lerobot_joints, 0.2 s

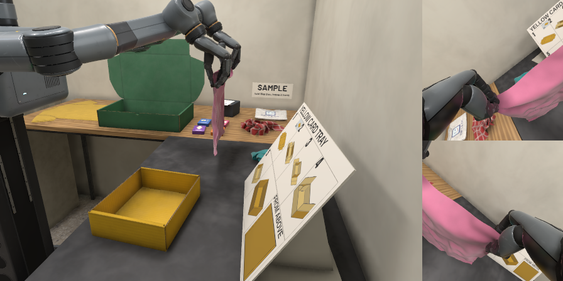R joints 87 29 -63 80 56 -83 64, 682 54 303, 0 1 -100, 100 5 0, 0, tips 16 35 125, 24 49 124, 6 48 125, -13 48 121. L joints 70 70 -50 92 72 -73 35, 691 292 319, 0 0 -100, -100 4 0, 0, tips 16 -36 122, 23 -46 123, 6 -49 124, -13 -48 121. Torso joints 634. Base. Camera 803 -809 444, -15 92 -35, 99 16 1
{"right_j1.pos": 87.4, "right_j2.pos": 28.6, "right_j3.pos": -62.7, "right_j4.pos": 79.7, "right_j5.pos": 55.9, "right_j6.pos": -83.0, "right_j7.pos": 64.3, "right_grip.pos": 0, "right_thumb_x.pos": 16.1, "right_thumb_y.pos": 35.0, "right_thumb_z.pos": 124.5, "right_index_x.pos": 23.6, "right_index_y.pos": 48.8, "right_index_z.pos": 124.2, "right_middle_x.pos": 5.6, "right_middle_y.pos": 48.2, "right_middle_z.pos": 125.4, "right_ring_x.pos": -12.6, "right_ring_y.pos": 47.6, "right_ring_z.pos": 121.3, "left_j1.pos": 69.9, "left_j2.pos": 70.2, "left_j3.pos": -49.8, "left_j4.pos": 92.2, "left_j5.pos": 71.9, "left_j6.pos": -73.5, "left_j7.pos": 35.4, "left_grip.pos": 0, "left_thumb_x.pos": 15.8, "left_thumb_y.pos": -36.4, "left_thumb_z.pos": 122.3, "left_index_x.pos": 23.3, "left_index_y.pos": -45.6, "left_index_z.pos": 123.2, "left_middle_x.pos": 5.6, "left_middle_y.pos": -49.1, "left_middle_z.pos": 124.2, "left_ring_x.pos": -12.6, "left_ring_y.pos": -47.8, "left_ring_z.pos": 121.1, "t1.pos": 634.2, "forward.pos": 0.0, "left.pos": 0.0, "turn_left.pos": 0.0}

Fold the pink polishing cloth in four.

{"right_j1.pos": 87.9, "right_j2.pos": 28.1, "right_j3.pos": -62.9, "right_j4.pos": 79.0, "right_j5.pos": 55.9, "right_j6.pos": -83.6, "right_j7.pos": 64.1, "right_grip.pos": 0, "right_thumb_x.pos": 18.5, "right_thumb_y.pos": 52.5, "right_thumb_z.pos": 118.7, "right_index_x.pos": 22.7, "right_index_y.pos": 40.9, "right_index_z.pos": 120.7, "right_middle_x.pos": 5.6, "right_middle_y.pos": 44.0, "right_middle_z.pos": 123.0, "right_ring_x.pos": -12.7, "right_ring_y.pos": 48.4, "right_ring_z.pos": 121.2, "left_j1.pos": 69.7, "left_j2.pos": 70.3, "left_j3.pos": -49.9, "left_j4.pos": 92.4, "left_j5.pos": 71.3, "left_j6.pos": -73.3, "left_j7.pos": 36.3, "left_grip.pos": 0, "left_thumb_x.pos": 18.0, "left_thumb_y.pos": -45.3, "left_thumb_z.pos": 119.5, "left_index_x.pos": 22.6, "left_index_y.pos": -40.8, "left_index_z.pos": 121.4, "left_middle_x.pos": 5.6, "left_middle_y.pos": -46.7, "left_middle_z.pos": 122.8, "left_ring_x.pos": -13.2, "left_ring_y.pos": -48.5, "left_ring_z.pos": 121.1, "t1.pos": 634.2, "forward.pos": 0.0, "left.pos": 0.0, "turn_left.pos": 0.0}
